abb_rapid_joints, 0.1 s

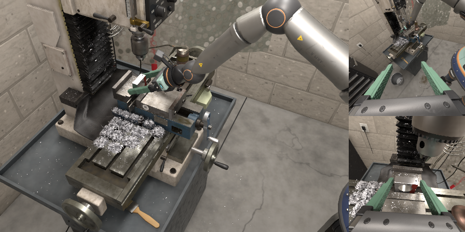R joints -46 132 -21 82 6 -22 -21, 491 -706 1054, 60 -60 -53, -70 -71 2, 74. L joints 72 34 -31 115 -79 83 -18, 389 28 1302, 13 -83 -55, -98 -2 -21, 80. Torso joints 443. Camera 631 92 1755, -22 -65 -73, -95 31 1
T_ROB_R: MoveAbsJ [-45.8,131.5,-21.3,82.2,5.8,-21.7,-20.5], vmax, fine, tool0;
T_ROB_R: g_MoveTo 74.2;
T_ROB_L: MoveAbsJ [72.0,34.0,-31.4,114.5,-79.2,83.0,-18.4], vmax, fine, tool0;
T_ROB_L: g_MoveTo 80.0;
Set_torso [442.5];

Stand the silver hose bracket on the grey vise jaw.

T_ROB_R: MoveAbsJ [-46.9,131.2,-20.5,81.0,5.7,-21.3,-20.5], vmax, fine, tool0;
